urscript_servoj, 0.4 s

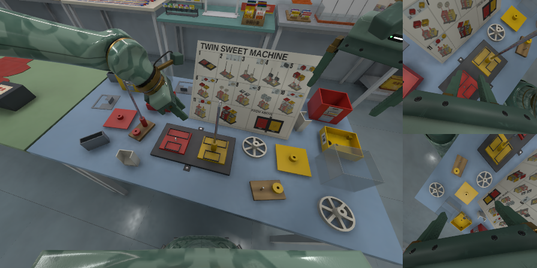R joints 130 62 -92 116 -116 132 -124, 420 -289 303, -1 1 -100, 75 67 0, 110. L joints 127 33 -123 109 -79 45 -24, 505 61 166, 13 -46 -88, -97 -26 0, 36. Torso joints 251. Base. Head 0 54. Camera 177 0 495, 59 0 -81, 0 -100 0
servoj([2.2622, 1.0839, -1.6088, 2.0164, -2.0166, 2.2980, -2.1594]) # right
rq_move(0) # right
servoj([2.2242, 0.5784, -2.1463, 1.9058, -1.3859, 0.7815, -0.4196]) # left
rq_move(171) # left
set_torso([0.251])
set_base([0.000, 0.000, 0.0000])
set_head([0.0010, 0.9414])

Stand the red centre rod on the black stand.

servoj([2.2608, 1.0825, -1.6091, 2.0161, -2.0173, 2.2969, -2.1583]) # right
servoj([2.4651, 0.5549, -2.2421, 1.8324, -1.4782, 1.1280, 0.1251]) # left
rq_move(180) # left
set_base([0.000, 0.000, 0.0004])
